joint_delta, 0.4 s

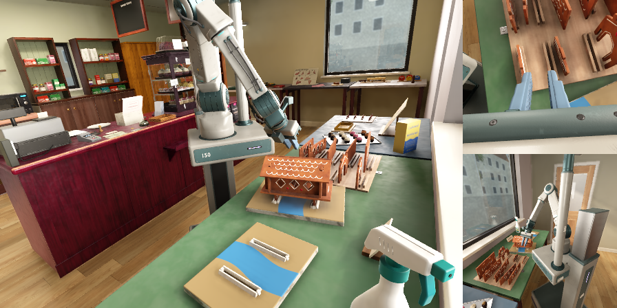R joints 18 35 45 138 32 28 47, 295 242 129, -34 52 -78, 81 59 4, 20. Torso joints 495. Base. Camera 1108 -105 431, -93 14 -34, 18 98 -10

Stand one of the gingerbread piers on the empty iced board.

R446583481523464450455500 B500500500
